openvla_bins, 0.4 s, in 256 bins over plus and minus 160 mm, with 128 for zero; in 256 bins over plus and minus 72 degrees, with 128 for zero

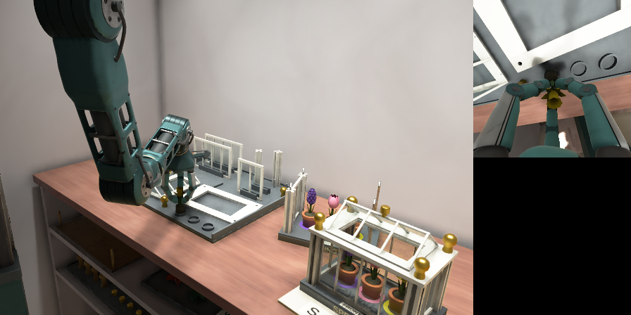R -169 118 1161, -3 94 34, 6 34 -94, 12, tips 0 -14 152, 13 8 153, -12 7 153. Base. Camera 573, 2 -94 -34

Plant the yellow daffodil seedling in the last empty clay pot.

128 120 125 128 128 128 0 128 128 128 128 128 128 128 128 128 128 128 128
